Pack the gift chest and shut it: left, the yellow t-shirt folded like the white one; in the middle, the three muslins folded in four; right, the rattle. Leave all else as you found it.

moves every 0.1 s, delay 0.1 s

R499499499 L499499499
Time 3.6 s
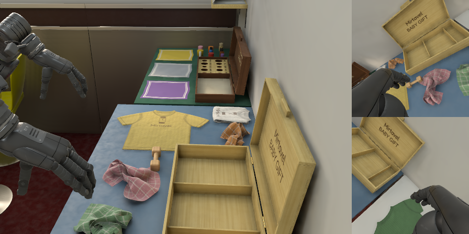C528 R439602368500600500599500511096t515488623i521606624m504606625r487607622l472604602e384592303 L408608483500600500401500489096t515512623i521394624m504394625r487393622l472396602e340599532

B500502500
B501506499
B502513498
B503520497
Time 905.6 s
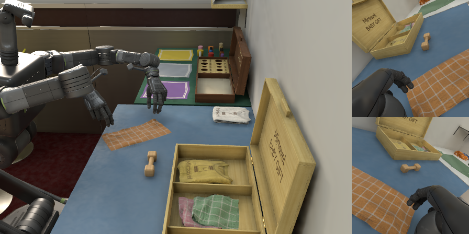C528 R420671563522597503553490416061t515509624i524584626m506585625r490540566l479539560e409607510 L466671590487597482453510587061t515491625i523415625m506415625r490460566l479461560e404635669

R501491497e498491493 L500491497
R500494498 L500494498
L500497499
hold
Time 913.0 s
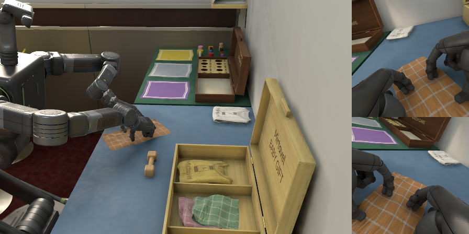C528 R455689556482593532580495560055t516510624i524579626m507580625r490540566l479539560e401625464 L445688574521593470409508460052t516488624i523421625m506421625r490460566l479461560e410643657

R498503500501500499500t499505500i500494500m500495500 L499502501501500499500t499495500i500505500m500505500
R498503499t499505500i500494500m500495500 L499502501501500498500i500504500m500505500
R499503499501500499500i500494500m500495500 L499502500501500498500t498495500i500504500m500505500
R499503500501500499500t499505500i500494500m500495500 L500502501501500498500t498495500i500504500m500505500
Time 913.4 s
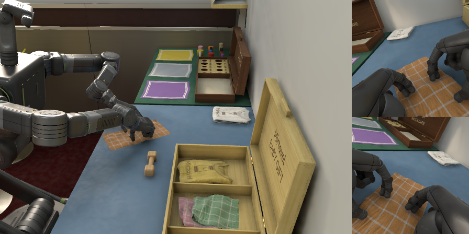C528 R455688556483593532580494560045t516513625i524572626m507574625r490540566l479539560e401625464 L444688574522593470409509460042t517485624i523427625m506428625r490460566l479461560e410643657

R499503500501500498500i500494500m500495500 L500502501502500498500t498495500i500504500m501505500
R499503500501500498500t499506500i500494500m500495500 L500503501502499498500t498495500i500504500m501505500
R499503500502500497500i500494500m500495500 L499502501502499497500t497495500i500504500m500505500
Rt498507500i500494500m500495500 Lt497495500i500504500m500505500
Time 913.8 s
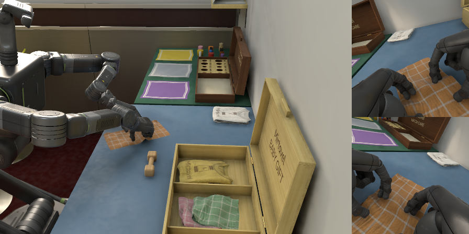C528 R455688556485593533580492560037t517514625i524564626m507568625r490540566l479539560e400626463 L444688574525593471409512460032t518480624i523433625m507434625r490460566l479461560e411643656

R499504500502500497500i500494500m500495500 L500503501501500497500t497495500i500504500m500505500
R499504500502500497500t498507500i500493500m500495500 L500503501502500497500t497495500i500504500m500505500
R499504499502500497500t498508500i500493500m500495500 L499503501502500497500t498495500i500504500m500505500
R499503500t498508500i500493500m500495500 Lt497496500i500504500m500505500
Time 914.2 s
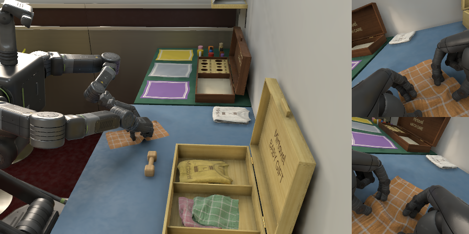C528 R455688556488593536580487559027t518517625i524557626m507562625r490540566l479539560e399626462 L444688574528592473410516460020t518474624i523438625m506440625r490460566l479461560e411644656

R499503500501500498500t497509499i500493499m500494500 L499502501501500499500t497496500i500504500m500505500
Rt497509499i499493498m500494500 Lt497496500i500504500m500506500
R500503500t497508499m500494499 Lt497495500i500505500m500506499
Rt498506500m499494500 L499503501t497494500i500505500m500502499
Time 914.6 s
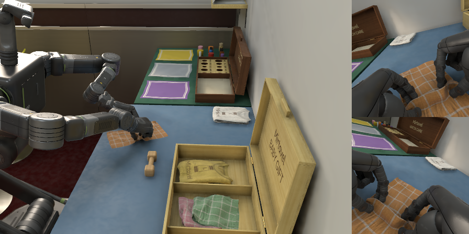C528 R455688556489592537579485559010t517527624i524548625m507555626r490540566l479539560e399626461 L444688574530592473410517460013t518471625i524442625m507444626r490460566l479461560e411644655

Rt498506500m499494500 Lt497499499i500505500
Rt498506500m500495500 Li500505500
Rt499507500m500495500 L500502501i500506500
Rt499509499m500496499 Li500506499
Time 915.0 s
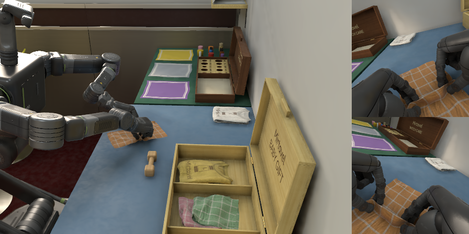C528 R456688556490592537579485559004t516530625i524548625m506551626r490540566l479539560e399626461 L444688574530592473410518460008t518469624i524447626m507445625r490460566l479461560e411644656

Rt499511497i499498499m499495497 Lt498488497i498506497m499506497r500500499l500499499
R498504499t501523492i497491496m498489494r500500498l500501498 Lt500476492i496510495m499511495r500500497l501500497
Rt502533486i495486494m498484491r500500497l501500497 Lt502468486i496513493m498515492l501500497
Rt503535484i495484493m499483490r500500497l501500497 Lr500500497l501499497
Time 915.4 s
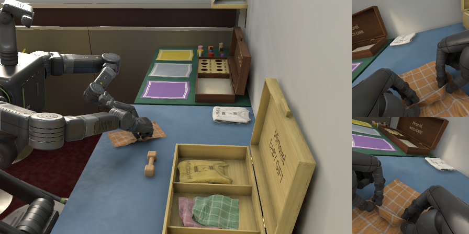C528 R455688556490592537579485559000t516534625i524548625m504547625r490540565l479539558e399626461 L445688574530592473410518460001t516465623i523450625m507448624r490460564l479461558e411644655

Rm500485491r500500497l501500497 Lt503471487i498517493r500500497l501500497
Rr500500497 Lr500500497l500500498
Ri495484492r500500497l500500498 Lt503470486i499517492m497513493r500500497l500500498
Rr500500497l500500498 Lt502469486i495517492r500500497l500500498
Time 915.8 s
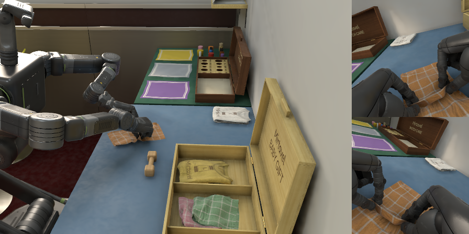C528 R455688556490592538579485559000t516534625i523548625m506546625r490540561l479539555e399626461 L445688574530592473410518460000t517465624i524451625m508450623r491460560l479461555e411644656

Rl500500498 Lm498514493l500499498
Rr500501498l500501498 Lt503469486r499499498l500499498
Lt503469486
Rr499501498l500501499 Lr500499499l500499499
R499503499l500501499 L499503500r500498499
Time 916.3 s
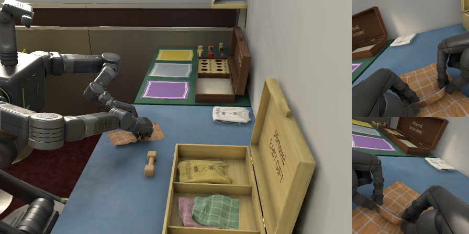C528 R455688556490592538579485559000t517535625i524548625m506547625r490541557l479540552e399626461 L445688574530592473410518460000t516464624i524450626m505451623r490459557l478459551e411644656

R499501499r500501499 L499501500l500499499
R499497499499501501500l500501499 L499498500500501501500
R499493499r500502499 L499494500r500499499
R498488500499501501500 L499489501500501501500t503469486m500513493
R498484500499501501500t501527489i496487494m498489493 L500484501500501501500
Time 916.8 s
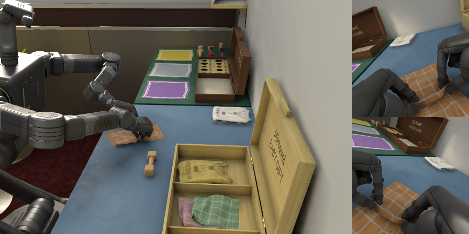C528 R455687556489592537580486558000t517535625i524548625m506546625r490542556l478541551e399625461 L445687574529592473409517461000t516464624i524450626m505452623r490458556l478458551e411643656

R498483500499502501500t500519493i497491496m499493496 L499483501499501502500
R499483499499502501500t500518494 L499483501499502502500t503469485i494518491
R499484499499502501500 L500484501e499488504
R499484500499501501500 L500484500499502502500
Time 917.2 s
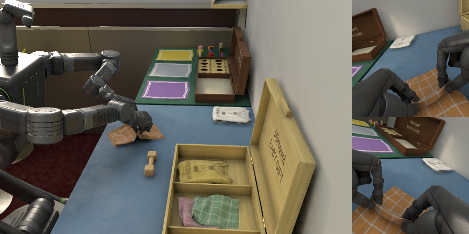C528 R455680556488593536582489557000t517535625i523549625m507547625r490543556l478542551e398620461 L445680575526592472408515463000t516463624i525451625m505451624r490457556l478458551e411638658

R499484500499501501500 L500484500i493516492m499513492
R499484500500501501500 L500484500500501501500t504468485m499514492
R499483499500502501500 L500483500500502500500
R499483499500502500500 L500483500500502500500
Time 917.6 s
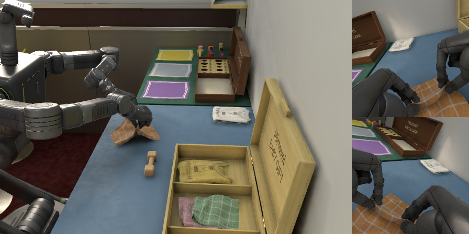C528 R455673556488593535583490555000t517535625i523549625m507547625r490543556l478542551e398616461 L445673575524593471407513465000t516463624i525452625m506451624r490457556l478458551e410635659

R498483499500502500500 L500483500500502500500
R499484498500502500500 L501484499500502500500
R499485498e497490499 L501485499500502500500
R500486499500501500500 L501487499500502500500e500491500
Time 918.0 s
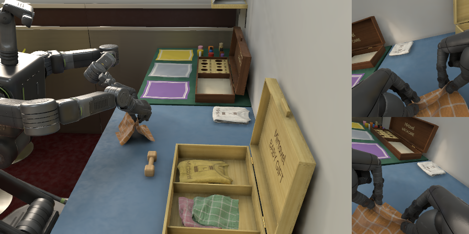C528 R455668555489593535584490553000t517535625i523549625m507547625r490543556l478542551e397614460 L446667575523592470406513467000t516463624i525452625m506451624r490457556l478458551e410632659

R499489499500501500500 L501489499e500492501
R499493499500501500500 L500492499
R499496499
L499498500
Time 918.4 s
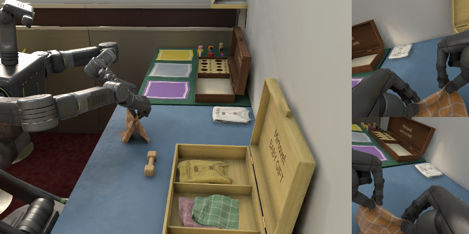C528 R455663555489593536585490551000t517535625i523549625m507547625r490543556l478542551e396610460 L446663574522592469406513469000t516463624i525452625m506451624r490457556l478458551e410629660

hold
hold
R499499500 L499499500
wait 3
R499499501
hold
R499499500
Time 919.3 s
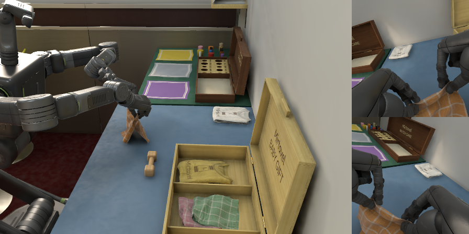C528 R455663555489593536585490551000t517535625i523549625m507547625r490543556l478542551e396610460 L446663574522592469406513469000t516463624i525452625m506451624r490457556l478458551e410629660

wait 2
Lt503469486i493515493
Lt502479491i496507496m499506496r500501502l500501501
Lt500497498i498493500m500492500r500501503l501503504
Lt499508500i499484501m501484501r500501506l500501506
Lt499512501i500488499m501483501r500501505l501501507
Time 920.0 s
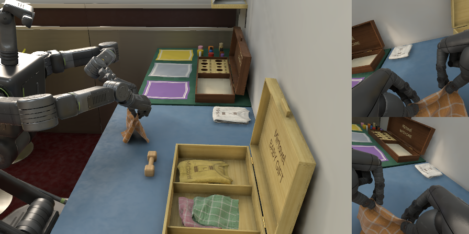C528 R455663555489593536585490551000t517535625i523549625m507547625r490543556l478542551e396611460 L446663574522592469406513469000t516462623i524449625m505449624r490458557l478460552e410629660

Li500487500
Lt500504501i500494500m500496501r500500502
Lr500500502l500500501
Lm500501500
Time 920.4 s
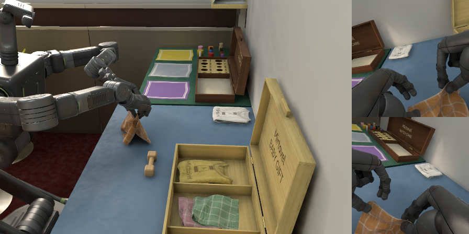C528 R455663555489593536585490551000t517535625i523549625m507547625r490543556l478542551e396611460 L446663574522593469406513469025t515473624i524433625m506433625r490459563l479461559e410629660

L499500500r500500502
L499501500i500501500
L499504500
L499505500
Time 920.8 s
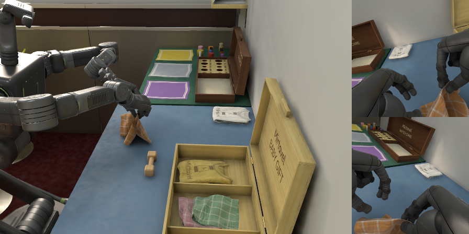C528 R455663555489593536585490551000t517535625i523549625m507547625r490543556l478542551e396611460 L446663574522593469406513469025t515473625i524433625m506433625r490459565l479461559e410630660

L499507500r500501501
L499508500
L499508500
L499507500
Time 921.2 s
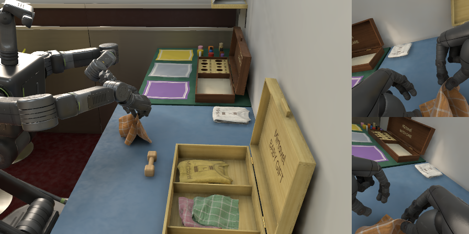C528 R455663555489593536585490551000t517535625i523549625m507547625r490543556l478542551e396611460 L446667574522592469406513469024t515473625i524434625m506433625r490460566l479461559e410631660

L499506500
L499505500
L499504500
hold
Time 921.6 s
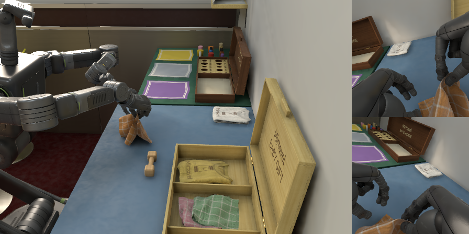C528 R455663555489593536585490551000t517535625i523549625m507547625r490543556l478542551e396611460 L446670574522593469406513469024t515473625i524434625m506433625r490460566l479461559e410634660

L499500499
hold
hold
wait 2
L498497501499500499500t500506500i500494500m500494500
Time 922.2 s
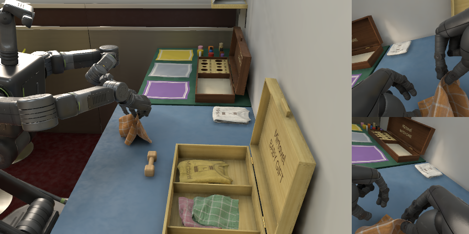C528 R455663555489593536585490551000t517535625i523549625m507547625r490543556l478542551e396611460 L446670574522593469406513469024t515473625i524434625m506433625r490460566l479461559e410634660

L497495501497499499500t500511500i500488500m500489500
L495492502495497499500t500513499i500487500m500488500
L494489502494495499500m500492500
L493488502493493499500t500504500e499497501
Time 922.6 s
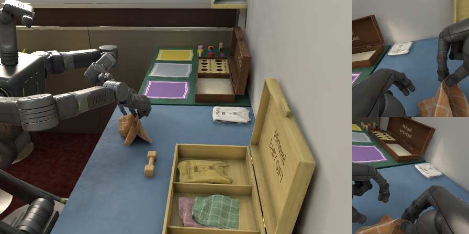C528 R455663555489593536585490551000t517535625i523549625m507547625r490543556l478542551e396611460 L445668575525590465407512465050t515486624i524421625m506421625r490460566l479461559e409634661

L492488502492492499500
L491490501492491498500
L490494501493490498500
L489497499494489498500
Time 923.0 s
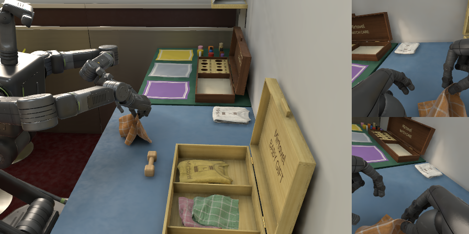C528 R455663555489593536585490551000t517535625i523549625m507547625r490543556l478542551e396610460 L442664575532585458413509452052t515487625i524420625m506420625r490460566l479461559e409634660

L488499497495488498500
L487499494495487498500
L486499492495486498500e514501471
L486500490496486498500e516478468
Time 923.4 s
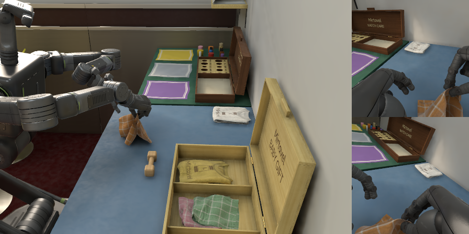C528 R455663555489593536585490551000t517535625i523549625m507547625r490543556l478542551e396610460 L438663574541581459422508438052t515487625i524420625m506420625r490460566l479461559e413637654

L487500489497487498500e515456468
L490498490497489499500e509456470
L493498492497491500500e505468476
L497501494e502485483
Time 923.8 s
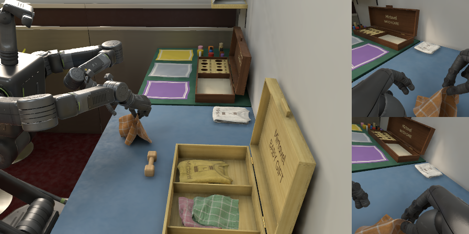C528 R455663555489593536585490551000t517535625i523549625m507547625r490543556l478542551e396610460 L434663569550578462434506425052t515487625i524420625m506420625r490460566l479461559e418624641

L500504495500498500500
L503508495
L505514495
L506515495
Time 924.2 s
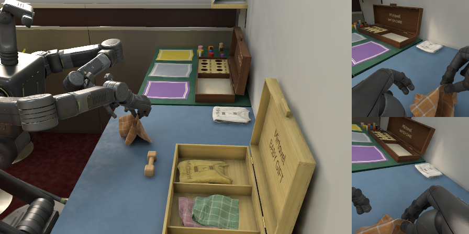C528 R455663555489593536585490551000t517535625i523549625m507547625r490543556l478542551e396610460 L435667567551578464437505423052t515487625i524420625m506420625r490460566l479461559e420622635

L507514495
L506511496
L505508497
L504505497
